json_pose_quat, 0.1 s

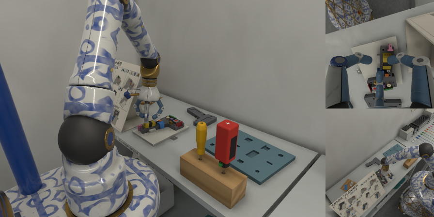R 401 272 873, -12 3 -99, 69 72 -6, 38, tips 0 -27 132, 23 13 132, -24 14 132. Base. Camera -70 -424 1303, 57 71 -42, 77 -64 -5
{"arm": {"position": [0.401, 0.272, 0.873], "rotation": [0.062, -0.373, -0.926, 0.010], "gripper": 0.038, "thumb": [0.000, -0.027, 0.132], "index": [0.023, 0.013, 0.132], "middle": [-0.024, 0.014, 0.132]}, "base": [0.000, 0.000, 0.000]}

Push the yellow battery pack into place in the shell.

{"arm": {"position": [0.406, 0.271, 0.872], "rotation": [0.080, -0.253, -0.964, 0.002], "index": [0.022, 0.013, 0.132]}}
